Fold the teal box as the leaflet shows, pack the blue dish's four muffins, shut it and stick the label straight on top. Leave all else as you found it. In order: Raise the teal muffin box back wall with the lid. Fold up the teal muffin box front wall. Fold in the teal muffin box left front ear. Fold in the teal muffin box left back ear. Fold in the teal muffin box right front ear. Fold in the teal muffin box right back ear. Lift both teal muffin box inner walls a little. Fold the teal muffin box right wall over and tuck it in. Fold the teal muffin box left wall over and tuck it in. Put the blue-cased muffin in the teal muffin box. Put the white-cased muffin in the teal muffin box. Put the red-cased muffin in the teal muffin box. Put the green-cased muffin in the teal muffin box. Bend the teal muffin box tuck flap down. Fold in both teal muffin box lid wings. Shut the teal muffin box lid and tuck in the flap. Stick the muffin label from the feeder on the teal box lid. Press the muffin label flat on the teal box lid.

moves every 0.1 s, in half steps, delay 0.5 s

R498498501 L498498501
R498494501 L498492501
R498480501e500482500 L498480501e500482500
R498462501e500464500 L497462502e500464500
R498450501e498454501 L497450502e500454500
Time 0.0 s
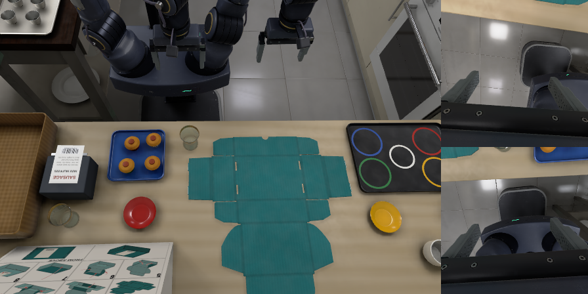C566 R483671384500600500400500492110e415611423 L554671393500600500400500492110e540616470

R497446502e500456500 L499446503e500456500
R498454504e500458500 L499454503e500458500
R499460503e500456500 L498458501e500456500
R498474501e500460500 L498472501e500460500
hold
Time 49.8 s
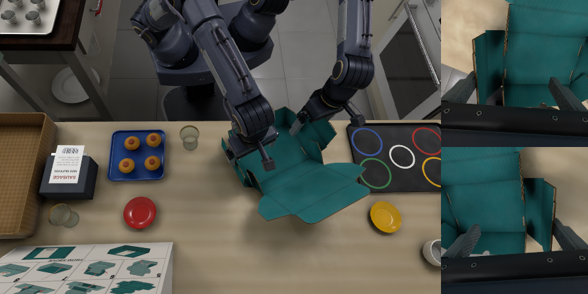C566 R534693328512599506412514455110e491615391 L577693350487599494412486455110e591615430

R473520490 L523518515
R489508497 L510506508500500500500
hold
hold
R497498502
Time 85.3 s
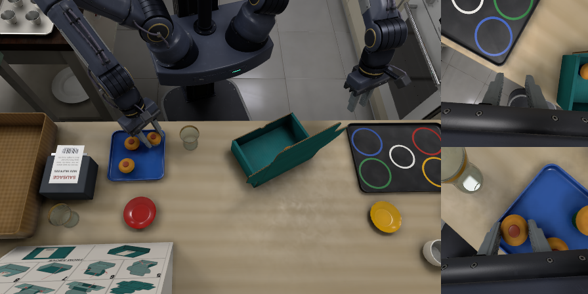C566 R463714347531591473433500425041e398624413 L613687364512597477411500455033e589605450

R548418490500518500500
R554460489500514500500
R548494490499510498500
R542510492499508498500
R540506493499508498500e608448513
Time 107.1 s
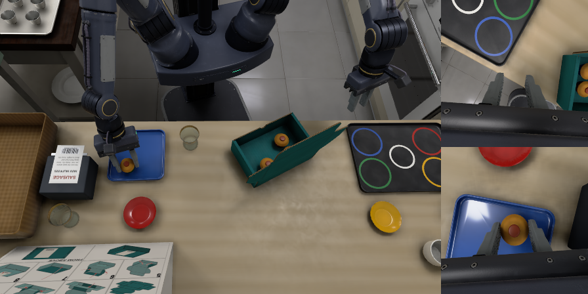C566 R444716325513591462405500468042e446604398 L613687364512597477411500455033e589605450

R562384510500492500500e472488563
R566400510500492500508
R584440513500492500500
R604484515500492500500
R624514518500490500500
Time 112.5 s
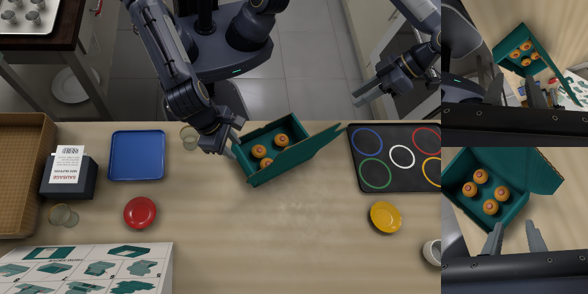C566 R521683325551586491475505403034e459604397 L601667357442580485481469407033e598616436

R551480468498454492500 L482486469512468540500
R543484475498464492500 L484486472511472535500
R530488484497476495500 L484488477508474530500
R517494493499486498500 L488490479508476525500
R505496501 L490492487504484519500
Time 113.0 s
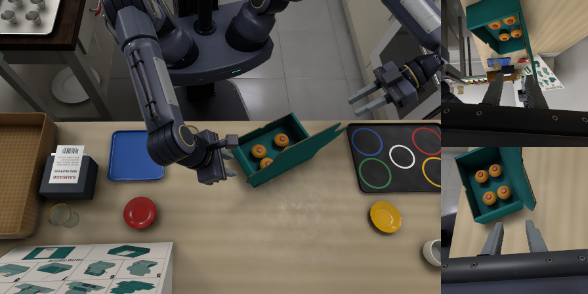C566 R521677312555582517525503403034e461618378 L596663348422556472521481404033e602621433

hold
R499498503 L496496500501498502500
hold
L499498503500500500500
R506508506 L491500496
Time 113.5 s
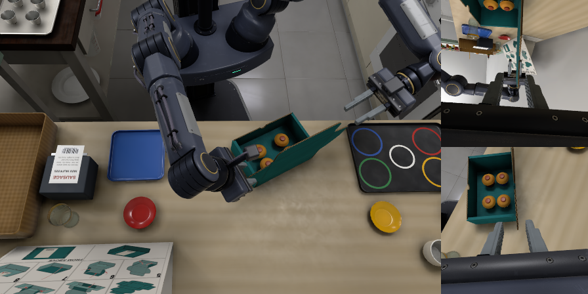C566 R529674306553580529548500412034e473638364 L592661341418536457546499411033e604622434

R515522510 L473500486501500502500
R521532513503500501500 L457498474
R520530511 L451498468503502501500
R517522509503502501500 L456498473
R508508505 L468500482
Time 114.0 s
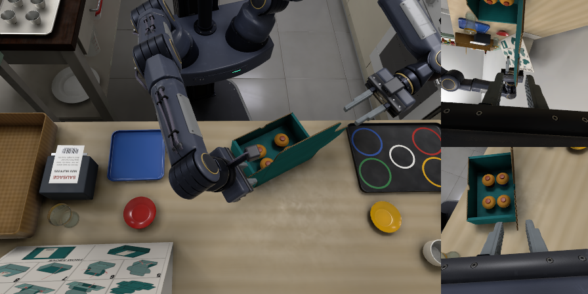C566 R529674306553580529547500412034e474639363 L592660340417534455548500412033e604621434

R500502504500500500466 L483498491500500500466
L495498499
hold
R499498503
hold
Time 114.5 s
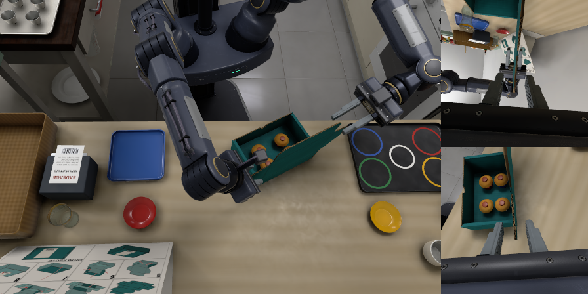C566 R534681308552580530547503412034e475638364 L582660333417534457547502412033e602622430

hold
hold
hold
L497500506490500494500
L494502510472500484500
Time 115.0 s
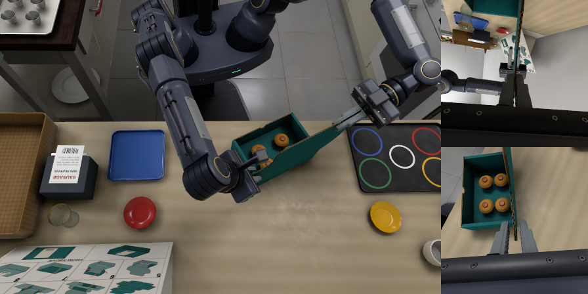C566 R534681308552580530547502412016e475638364 L581660333417534457547502412002e601622429

L491504517454500476500
L489506520443500471500
L489510520439500467500
L490512518435502464500
L491516517435502464500
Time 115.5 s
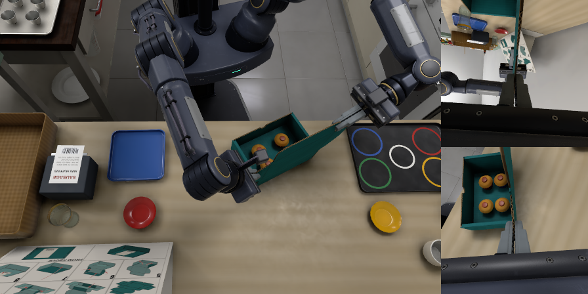C566 R534681308552580530547502412002e475638364 L581660333418534455547497412002e601621430

L491518517435500464500
L493520516435500464500
L494520513438500465500
L494522510438502465500
L495522508438502465500
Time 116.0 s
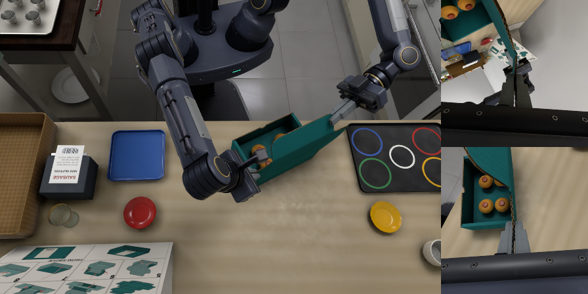C566 R534681308553580530547502412002e475638364 L578662338426528438538442428002e602615443

L496522505436500466500
L499522503439500467500e547550489
L499518503449500472500
L498512501466500481500
L498506501481500488532
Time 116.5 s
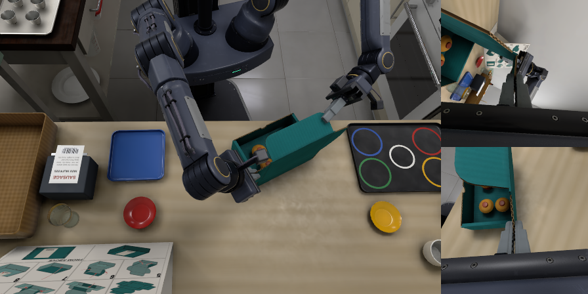C566 R534681308553580530547502412003e475639364 L577666340432512427517407469002e607617449

hold
hold
hold
hold
hold
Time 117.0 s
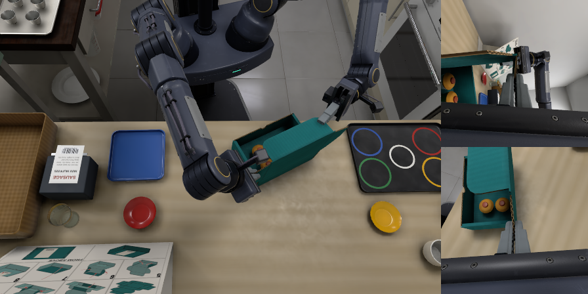C566 R534681308553580530547502412003e475638364 L577671341433493426491402517002e616627447

L502490503
L508472505
L522462510499502498500
L538468517497502495500
L544484520493508483500
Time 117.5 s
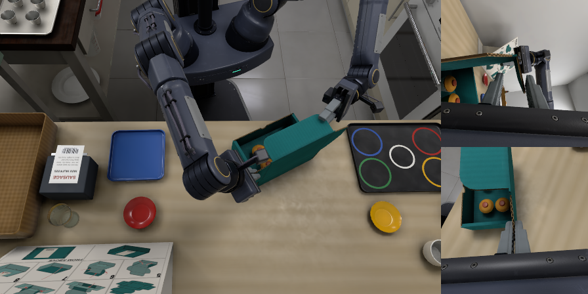C566 R534681308553580530547502412003e475638364 L577672341433493426490402519034e617628446

L540496521486518469500
L532504518480528454500
L528508516475532445500
L526508517473532442500
L526510517474532441500
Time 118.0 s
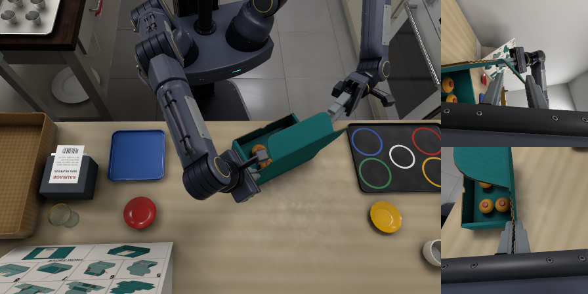C566 R534681308553580530547502412002e475638364 L581666342432494427488403519034e615625449

L524510514475532442500
L524510509474534441500
L520512502474534441500
L516516491474534441500
L510518482474532441500
